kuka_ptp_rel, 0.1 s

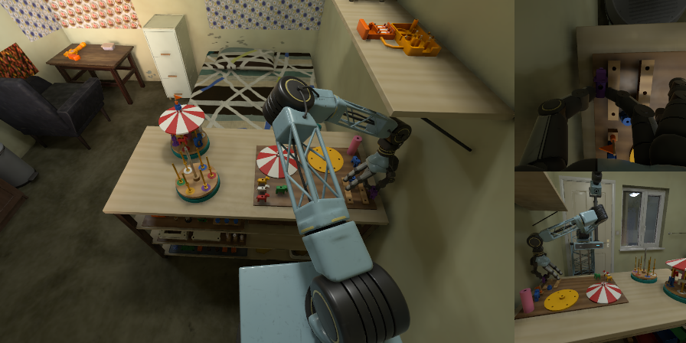R joints -13 74 -70 107 64 66 -161, 526 -366 77, -24 -4 -97, 18 98 -8, 12, tips 0 -19 175, 30 118 163, 0 17 178, -30 116 164. Torso joints 535. Camera 15 197 900, 61 -5 -79, -8 -100 0

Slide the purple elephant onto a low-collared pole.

PTP_REL {A1 -2.06, A2 -0.96, A3 -1.15, A4 1.19, A5 -0.59, A6 1.39, A7 3.10}
GRIP(0.5)
SET_index({index_x 0.0, index_y -1.9, index_z 1.4})
SET_ring({ring_x 0.0, ring_y -2.6, ring_z 0.8})
